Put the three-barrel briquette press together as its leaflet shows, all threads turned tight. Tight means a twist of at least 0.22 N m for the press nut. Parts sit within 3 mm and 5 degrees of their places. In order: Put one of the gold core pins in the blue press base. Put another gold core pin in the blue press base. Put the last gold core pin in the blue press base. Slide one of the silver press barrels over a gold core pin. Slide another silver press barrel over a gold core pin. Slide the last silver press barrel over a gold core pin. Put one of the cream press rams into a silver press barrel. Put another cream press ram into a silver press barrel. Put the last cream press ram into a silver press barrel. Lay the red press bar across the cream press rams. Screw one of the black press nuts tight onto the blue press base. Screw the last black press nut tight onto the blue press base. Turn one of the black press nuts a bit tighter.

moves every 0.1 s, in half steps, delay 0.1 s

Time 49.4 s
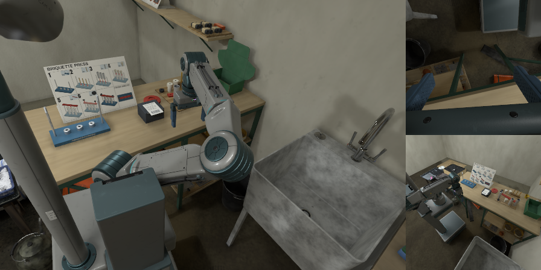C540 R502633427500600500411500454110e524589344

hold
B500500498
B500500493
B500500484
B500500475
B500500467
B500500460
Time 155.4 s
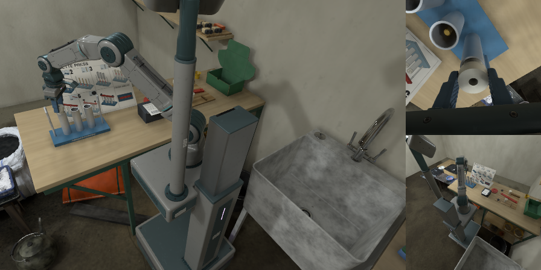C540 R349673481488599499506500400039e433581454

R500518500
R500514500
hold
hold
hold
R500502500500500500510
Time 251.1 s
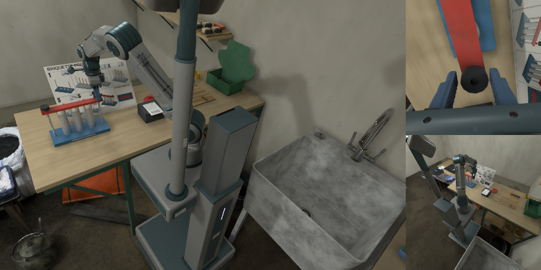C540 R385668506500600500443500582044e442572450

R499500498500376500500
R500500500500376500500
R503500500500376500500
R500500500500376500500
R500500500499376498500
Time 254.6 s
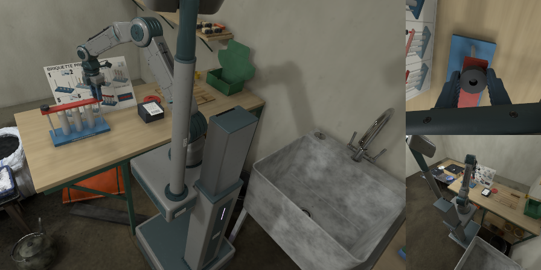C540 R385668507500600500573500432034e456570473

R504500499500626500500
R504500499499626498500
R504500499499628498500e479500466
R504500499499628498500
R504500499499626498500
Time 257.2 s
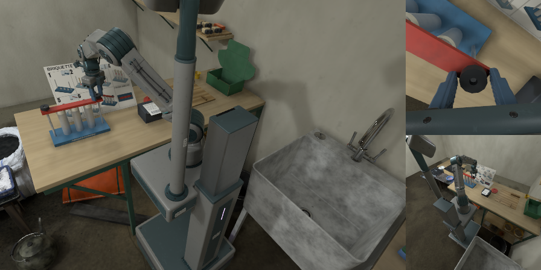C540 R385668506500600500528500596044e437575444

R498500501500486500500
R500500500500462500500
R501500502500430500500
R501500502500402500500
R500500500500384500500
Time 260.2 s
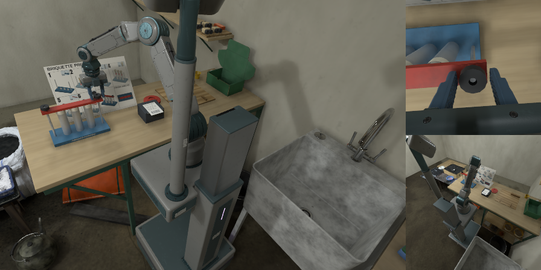C540 R385668507500600501576499565044e461572483

hold
hold
R500500500500514500500e494496492
R500500500500538500500
R500500500500570500500
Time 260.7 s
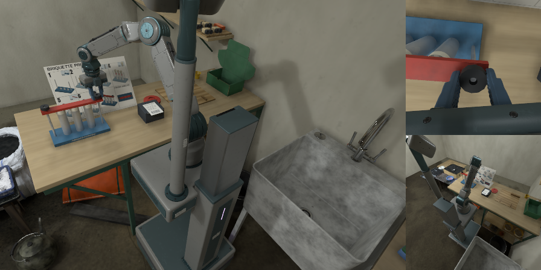C540 R385668506500600501570500571034e461572483

R501500502500600500500
R501500502500618500500
R501500502500624500500
R503500500500624500500
R503500500500624500500
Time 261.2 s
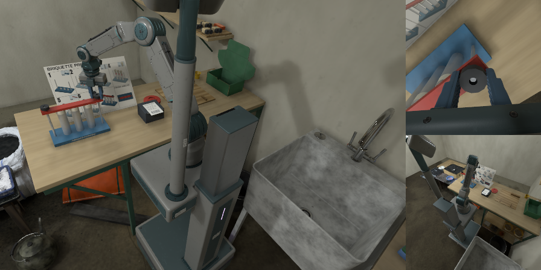C540 R385668506500600500600500493034e457570477

R504500502500626500500
R506500501500626500500
R506500501500626500500
R506500501502624499500
R507500500502624499500
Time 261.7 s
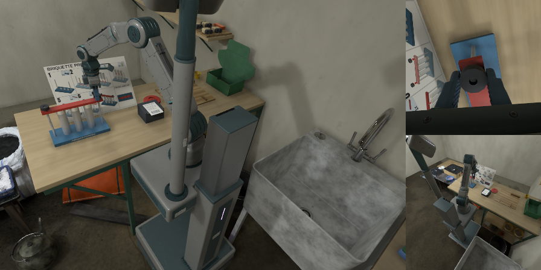C540 R384668507500600500537500407034e454569470

R506500498502626499500
R506500498499626498500
R506500498499624498500e479502466
R506500498499624498500
R505500497499626498500
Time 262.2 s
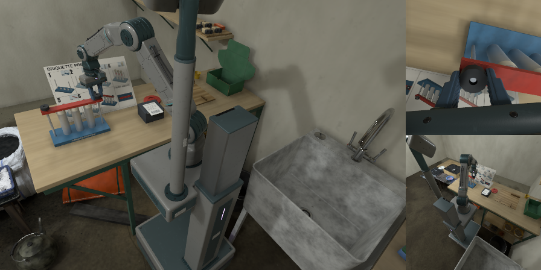C540 R384668507500600500433500426034e449569462

R505500497500626500500
R505500497500624500500
R504500495500624500500
R502500496500624500500
R502500496500624500500
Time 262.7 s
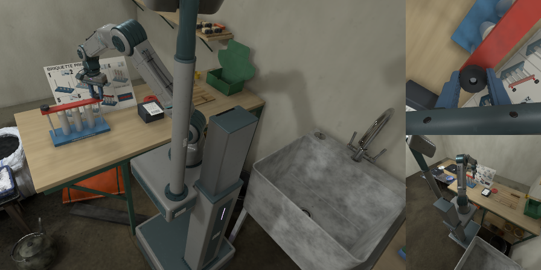C540 R385668507500600500404500528034e444570455

R502500496500626500500
R500500497500626500500
R500498497500624500500
R500498497501610502500
R499498498501588502500
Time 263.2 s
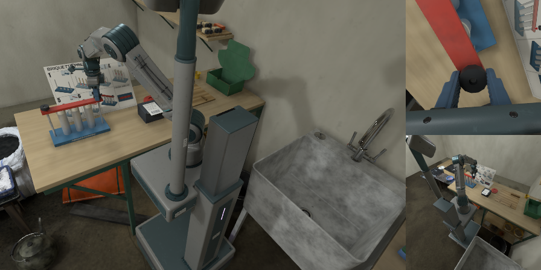C540 R385668507500600500484500599034e439573448

R500498500500556500500
R500498500500526500500
hold
hold
R500498500500500500510
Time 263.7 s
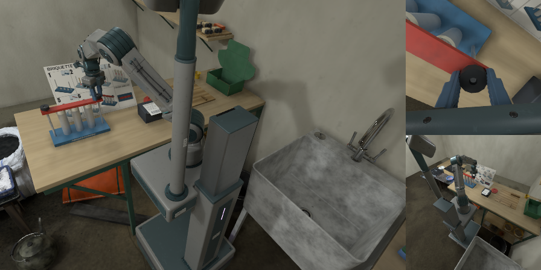C540 R385668507500600500528500596034e437575444

hold
hold
hold
R500500500500496500500
R500500500500476500500
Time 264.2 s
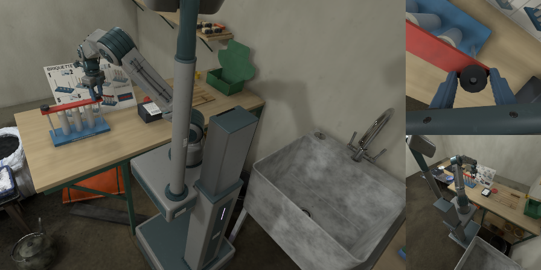C540 R385668507500600500528500596044e437575444

R500500500500450500500
R500500500500420500500
R502500499500398500500
R501500502500386500500
R501500502500382500500e517492525
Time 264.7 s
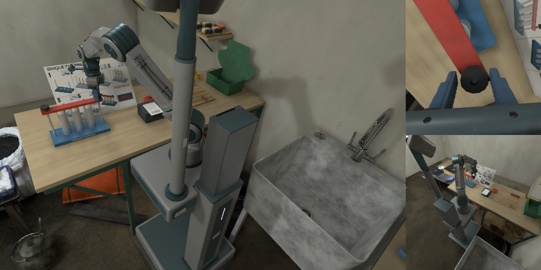C540 R385668506500600500466500594044e440573448

R500500500500382500500
R500500497500382500500
R500500500500382500500
R501500502499382498500
R500500500499384498500
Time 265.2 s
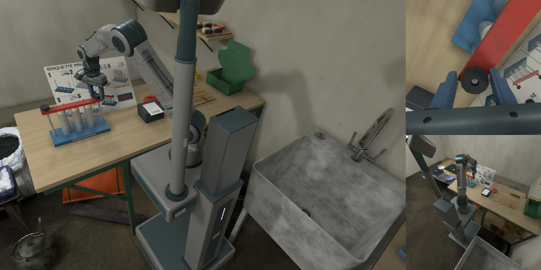C540 R385668507500600500400500506044e446570457

R500500500500384500500
R502500499500382500500
R500500500500382500500
R500500500500382500500
R501500502500384500500
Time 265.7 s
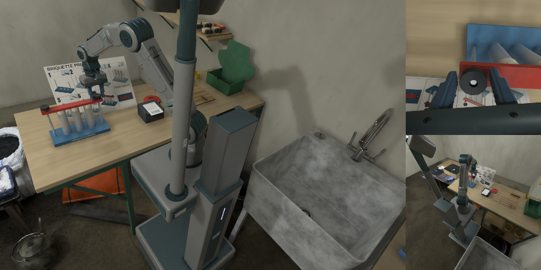C540 R385668506500600500437500422044e449569462

R501500502499384498500
R500500500499382498500
R500500500500382500500
R502500499500386500500
R502500499500406500500
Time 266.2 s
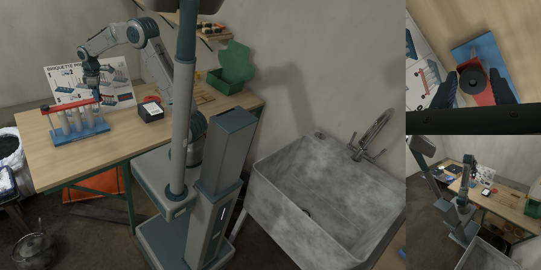C540 R385668507500600500536500407044e453569469

R500500500500432500485e504500509
R500500500500464500500
R500500500500486500500
R500500500
hold
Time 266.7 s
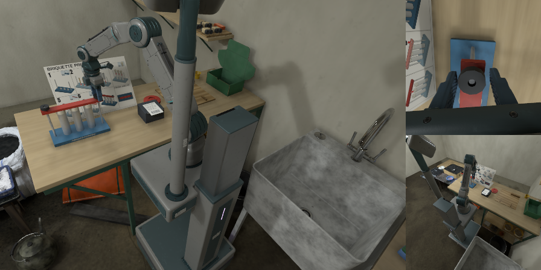C540 R385668507500600501572500430037e455569472

hold
R503500498500504500500
R503500498500524500500
R503500498500548500500
R503500498500578500500
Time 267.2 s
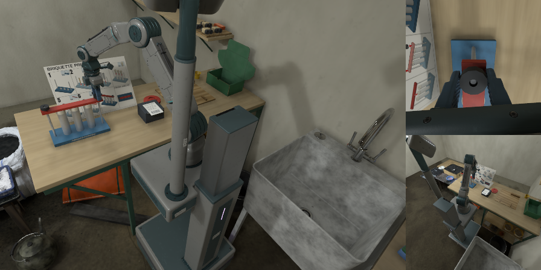C540 R385668507500600501564500423034e455569472

R502500499500600500500
R502500499500612500500
R502500499500616500500
R502500499500616500500
R502500499500614500500
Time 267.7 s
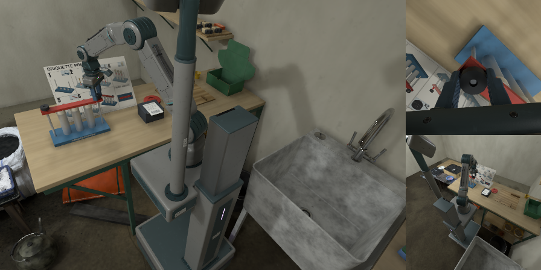C540 R385668507501600500478500402034e451569466

R502498499500612500500
R502498499500614500500
R502498499500614500500
R502498499500614500500
R503498500500612500500
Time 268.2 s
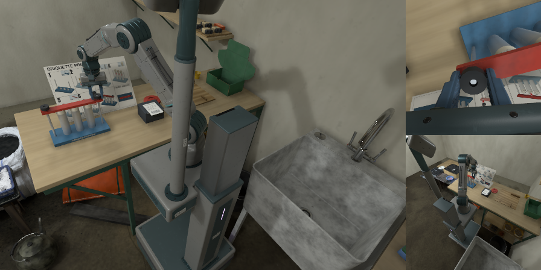C540 R385669506500600499406500467034e448570460

R503498500500612500500
R503498500502614499500
R503498500502614499500e480508465
R503498500502614499500
R503498500500614500500
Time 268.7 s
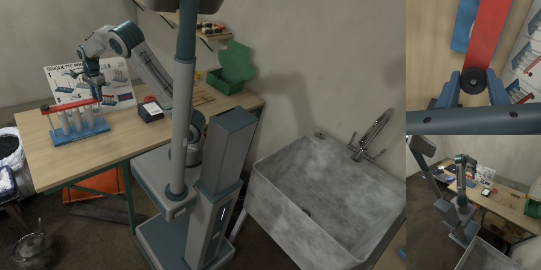C540 R385669506500600499422500562034e443571453

R504498499500614500500
R504498499502608499500
R504498499502582499500
R504498499500550500500
R503498498500524500500
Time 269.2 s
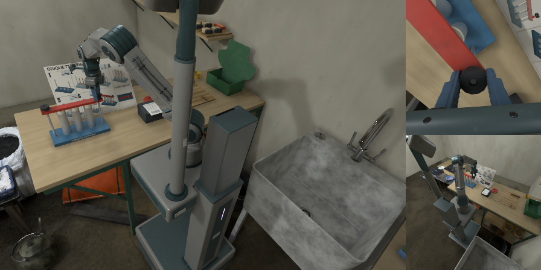C540 R385669507500600500496500600035e439574447

R502498499
hold
hold
R500498500500510500500
R500498500500520500500
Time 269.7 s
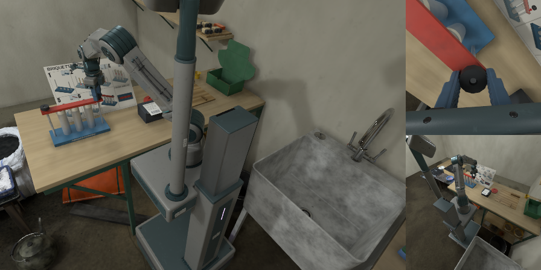C540 R385669507500600500502500600035e438574446

R500498500500526500500
R502498499500524500500
R502498499500516500500
hold
hold
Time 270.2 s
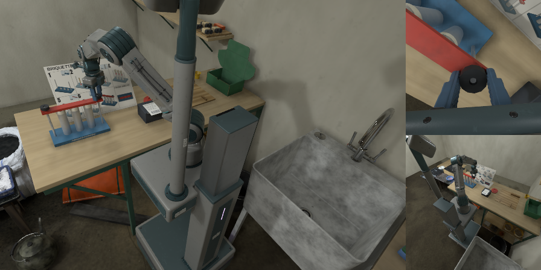C540 R385669507500600500518500598035e438575445

R500498500500502500510
R500498500500502500508
hold
hold
R500498500
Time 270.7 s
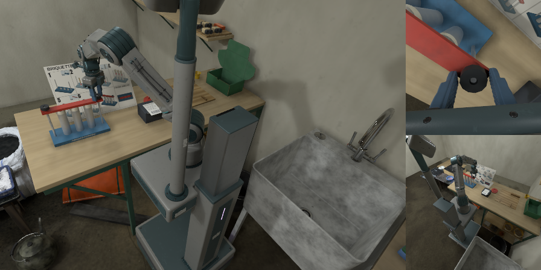C540 R385668507500600500519500598043e438575445

R500486500
R500470500500498500500
R499460498500490500500
R494458495500480500500
R485460489500458500500
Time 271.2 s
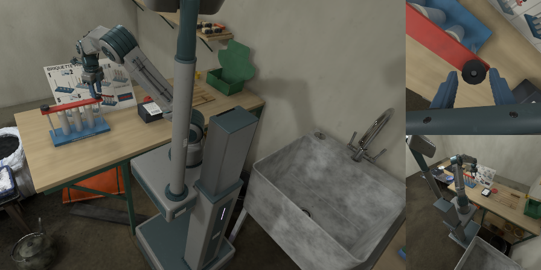C540 R385662506500600500515500599043e439573445

R477462484500438500500
R472470481500428500500
R469476480500426500507
R468482479500424500500
R471484479500424500500
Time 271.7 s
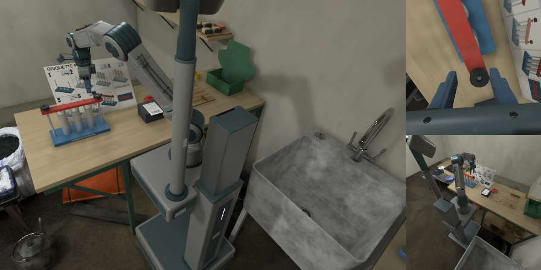C540 R378654502500600500459500591050e442571446

R471486479500424500500
R471488479500424500500
R472490481500424500500
R473492480500424500500
R475492481498424501500
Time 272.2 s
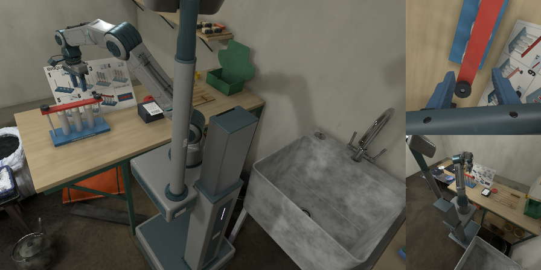C540 R370651496500600500407500538050e442571449

R473492482499424498500e490510507
R473492482500424500500e489510505
R473494480500424500500
R475494481500424500500
R475494481500424500500
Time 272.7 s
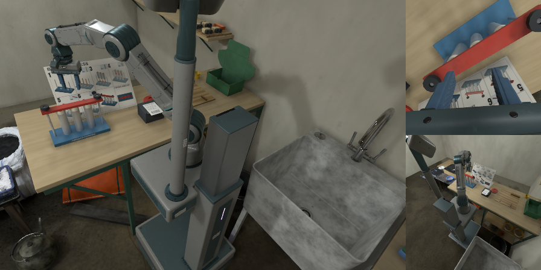C540 R364649491500600500403500477050e440573451

R473496480498424501500
R473496480500424500500
R475498481500424500500
R473498480500426500500
R473498480500426500500
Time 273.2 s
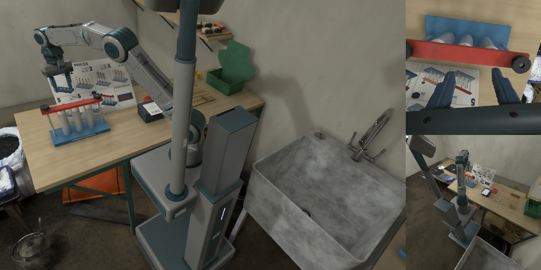C540 R357648486500600500439500421050e438576453

R473500480500424500500
R473502480500424500500
R473502480500424500500
R472506478500424500500
R470508477500424500500
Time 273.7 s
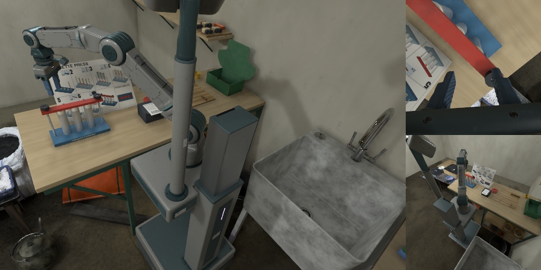C540 R350648481500600500503500400050e434581456

R470510477500424500500
R470512477498424501500
R470518477498424501500
R471524479500426500500
R476530483500432500500
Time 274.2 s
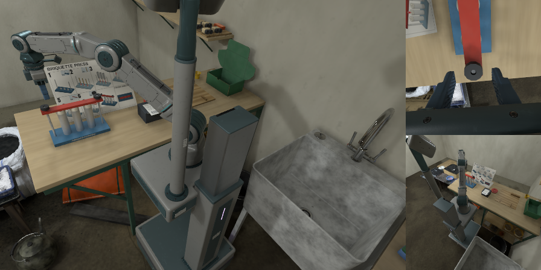C540 R342652475500600499566499424050e428588457

R482532485500440500500
R490528492501458502500
R496520498501476502500
R502510499500490500500
hold
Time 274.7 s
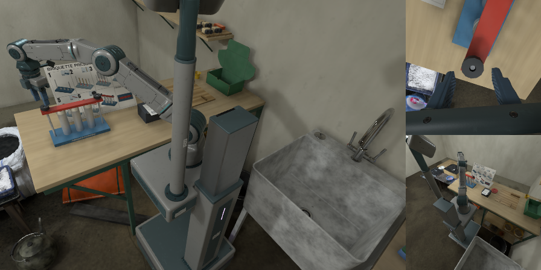C540 R339658472500600500590500456050e425593458

R500500500
hold
R500502500
R498512501
R498522501
R498530501
R500532503
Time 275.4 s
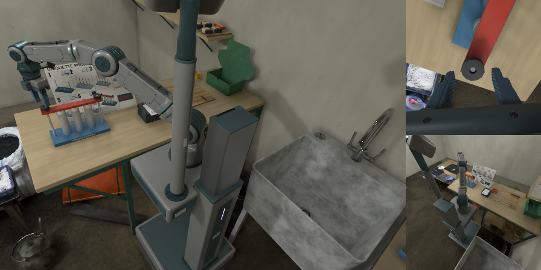C540 R338661472501600500590500456050e424594458

R501530502
R500522500
R500514500
R500510500
hold
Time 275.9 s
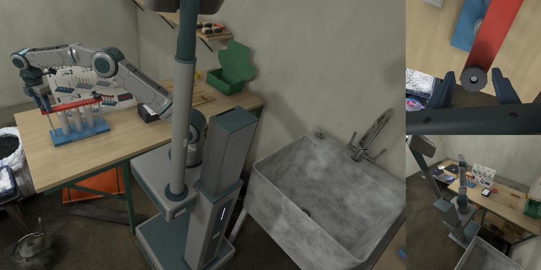C540 R338667473501600500590500456050e424596458

hold
hold
R500498500498500501479
hold
hold
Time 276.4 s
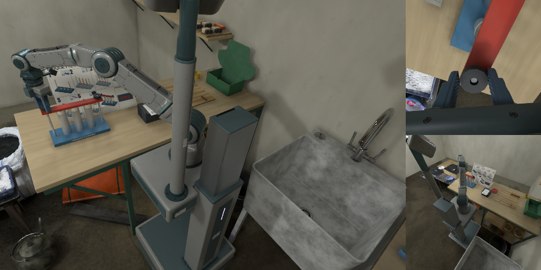C540 R338668473500600499590499456034e424596459

hold
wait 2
R498500501501522502500
R498500501501548502500
R500500500501578502500
R500500500501600502500
